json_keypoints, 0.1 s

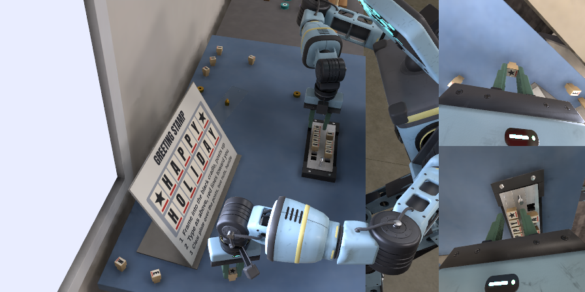R 344 -65 53, 0 1 -100, -99 13 0, 35. L 572 494 46, 0 -1 -100, 96 28 0, 21. Base. Camera 563 1089 1033, 6 -72 -69, -99 -10 2
{"right": {"points": [344.0, -65.3, 173.3, 371.7, -68.1, 53.4, 317.2, -61.0, 53.2]}, "left": {"points": [572.0, 495.4, 165.8, 591.8, 500.0, 45.8, 552.6, 488.6, 45.8]}, "base": [0.0, 0.0, 0.000]}

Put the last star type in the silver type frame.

{"right": {"points": [354.8, -82.1, 209.3, 380.9, -89.8, 89.2, 328.2, -74.3, 89.4]}, "left": {"points": [563.6, 477.2, 203.8, 578.5, 478.1, 83.8, 548.8, 474.1, 83.8]}}
